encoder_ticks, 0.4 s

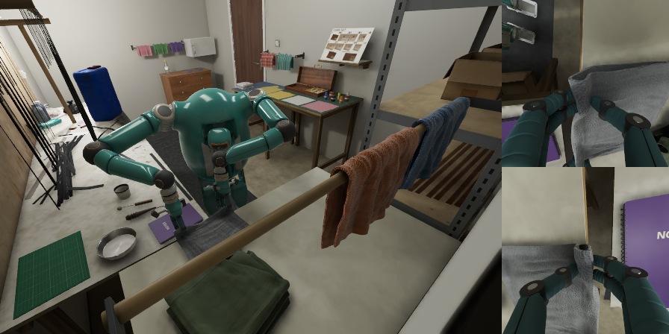R joints 62 72 -67 114 -110 69 44, 440 -266 855, 20 4 -98, -94 -26 -21, 13, tips 0 -16 145, 12 15 146, -12 15 146. L joints 89 22 -87 102 -116 73 118, 389 -76 855, 25 -11 -96, 94 27 22, 13, tips 0 16 145, 12 -14 146, -12 -14 146. Torso joints 486. Base. Camera 1133 -182 1554, -80 26 -54, 34 94 -5
2753,2863,1281,3348,795,2835,2545,13,0,-16,145,12,15,146,-12,15,146,3061,2303,1054,3208,733,2881,3385,13,0,16,145,12,-14,146,-12,-14,146,486,0,0,2048

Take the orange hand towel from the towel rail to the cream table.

2750,2869,1282,3356,794,2834,2548,30,0,-25,146,12,24,146,-12,24,146,3061,2301,1055,3216,730,2886,3393,30,0,25,146,12,-24,147,-12,-24,147,486,0,0,2048
